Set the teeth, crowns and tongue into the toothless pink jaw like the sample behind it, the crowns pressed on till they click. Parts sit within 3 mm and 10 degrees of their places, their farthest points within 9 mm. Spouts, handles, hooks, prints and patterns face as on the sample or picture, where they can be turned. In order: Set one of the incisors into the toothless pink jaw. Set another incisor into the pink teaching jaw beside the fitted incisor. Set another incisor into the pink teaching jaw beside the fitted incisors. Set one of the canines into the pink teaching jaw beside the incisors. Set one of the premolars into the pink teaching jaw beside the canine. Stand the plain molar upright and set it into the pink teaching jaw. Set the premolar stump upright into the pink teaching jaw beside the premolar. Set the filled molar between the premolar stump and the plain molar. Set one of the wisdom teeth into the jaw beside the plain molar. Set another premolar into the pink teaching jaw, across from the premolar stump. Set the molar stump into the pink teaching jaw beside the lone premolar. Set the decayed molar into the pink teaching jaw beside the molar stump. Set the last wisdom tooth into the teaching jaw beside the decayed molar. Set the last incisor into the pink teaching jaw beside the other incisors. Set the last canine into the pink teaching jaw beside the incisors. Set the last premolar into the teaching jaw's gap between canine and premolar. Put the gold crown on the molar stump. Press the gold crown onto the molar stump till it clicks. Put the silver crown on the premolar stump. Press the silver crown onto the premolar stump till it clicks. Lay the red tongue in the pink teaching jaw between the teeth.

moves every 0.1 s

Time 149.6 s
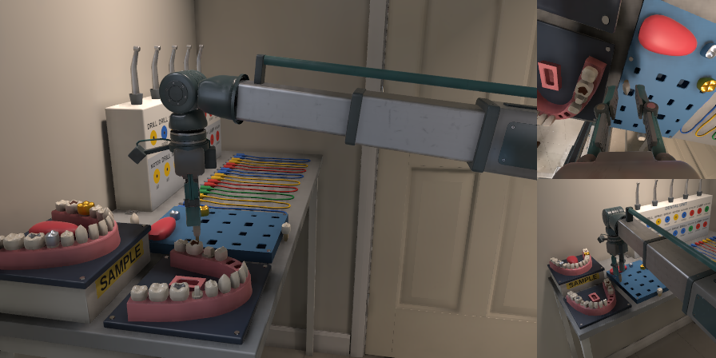C518 R465579443500600500488500599026e488525437

R500517500500498500500
R500516500
R500513500
hold
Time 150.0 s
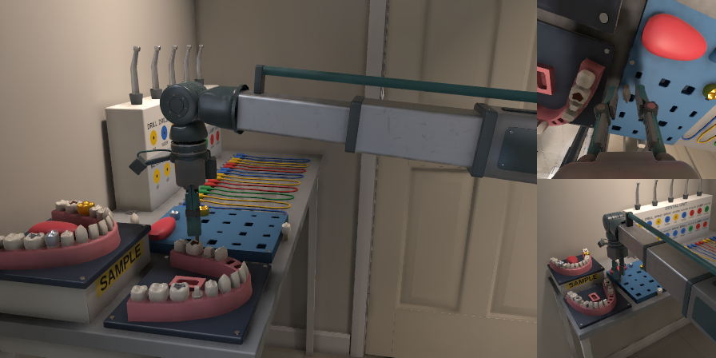C518 R465584443500600500486500599026e488529436

hold
R500501500
R500500500500500500485
hold
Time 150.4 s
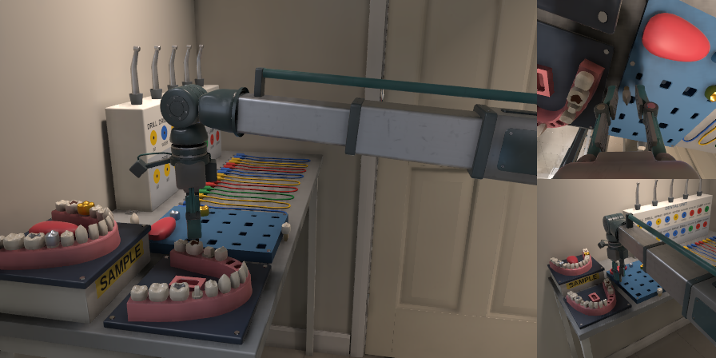C518 R465584443500600500486500599026e488530436

hold
hold
hold
hold
R500494500
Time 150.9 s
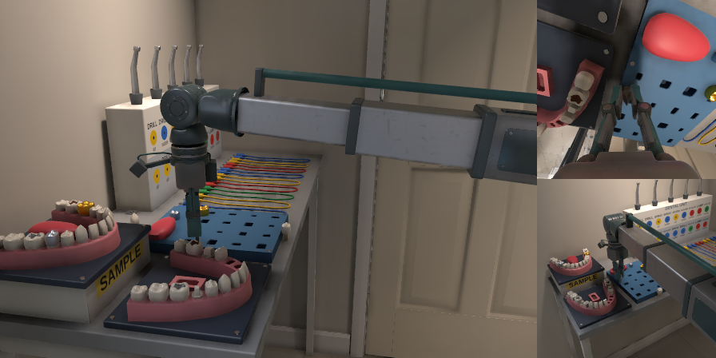C518 R465584443500600500486500599012e488530436

R501486499500502500500
R506474492500512500500
R512466483500524500500
R521467470500540500500
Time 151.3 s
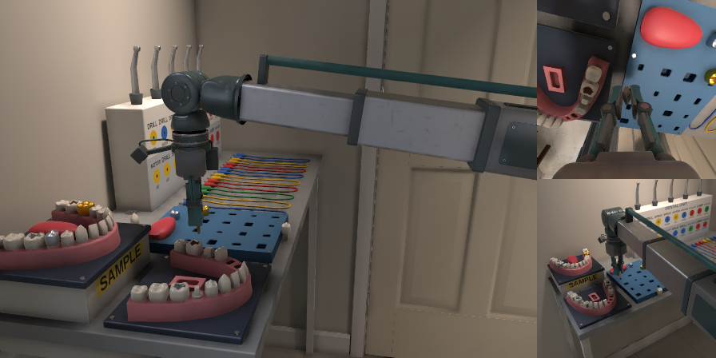C518 R467577441500600500500500600012e490524435

R529474461500551500500
R534485454500559500500
R537493451500562500500
R538498449500563500500
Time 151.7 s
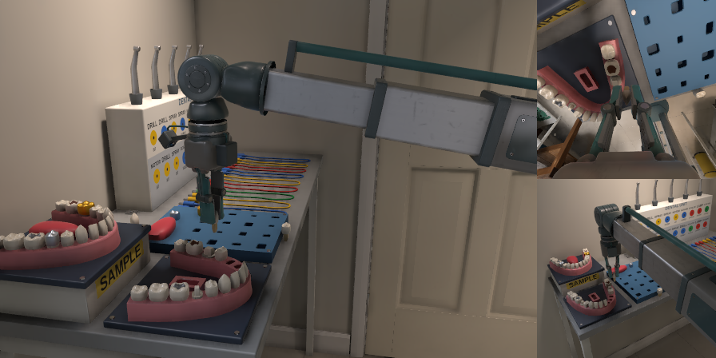C518 R477571426500600500559500581012e499518423

R537502450500562500500
R534509455500553500500
R528516462500542500500
R519520474500526500500
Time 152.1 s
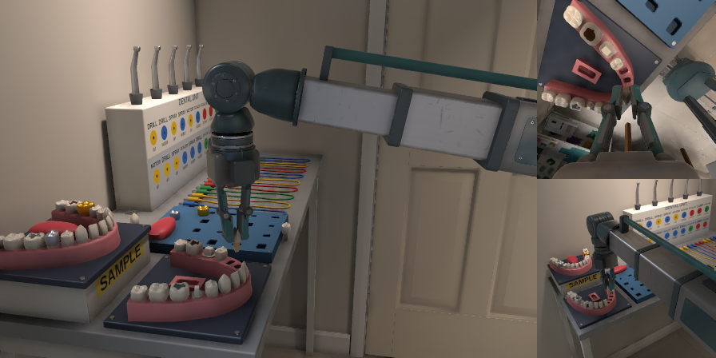C518 R487574412500600501593500538012e510520409

R510520486
R504514495
R501508499
hold
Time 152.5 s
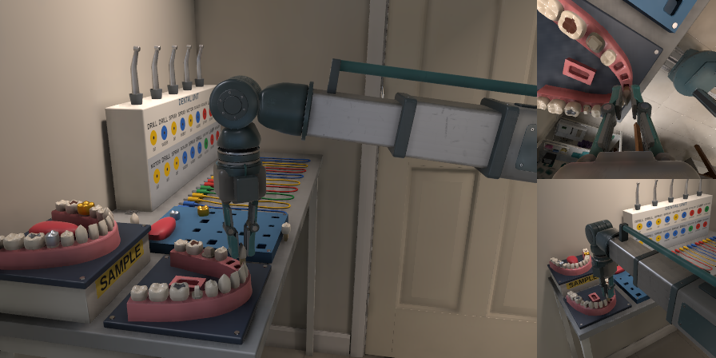C518 R488579410500600501595500531012e513525406

hold
hold
R500503500499500500500
R500507500499500500494
R500513500
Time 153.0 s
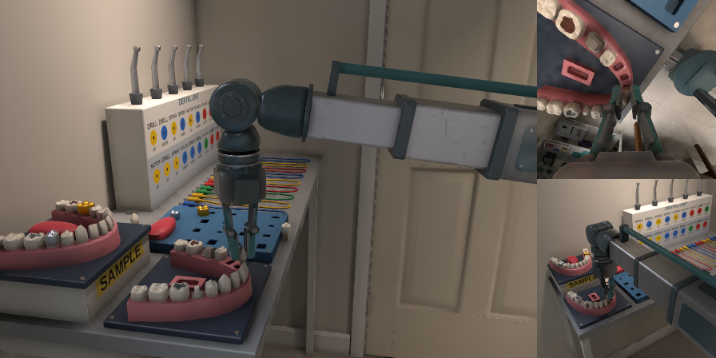C518 R488580410500600500595500531012e513526407

R500517500
R500518500
R500517500
R500513500
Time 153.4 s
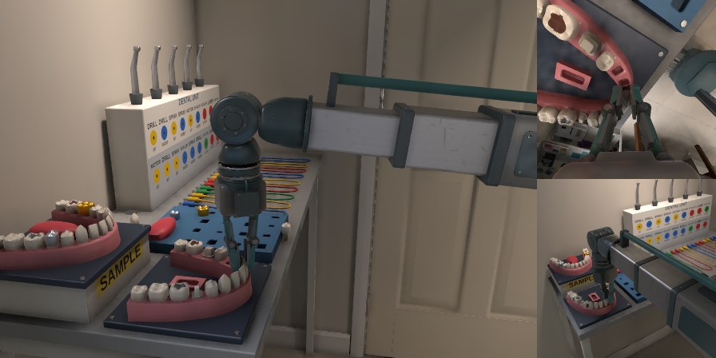C518 R489584410500600499595500531011e513530407

R500509500
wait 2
R500504500
R500502500500500500510
R500501500500500500508
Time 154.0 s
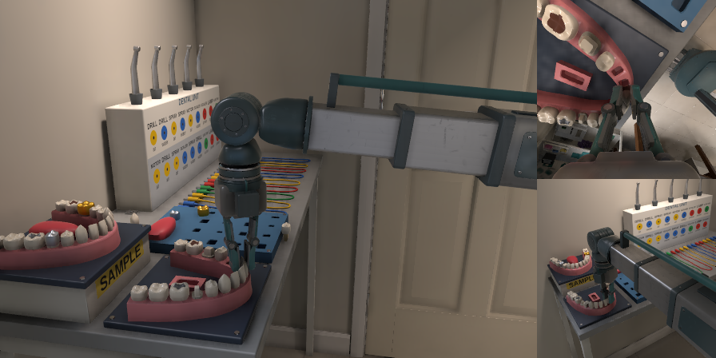C518 R489585410500600499595500531013e513530407

hold
hold
hold
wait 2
R500494500
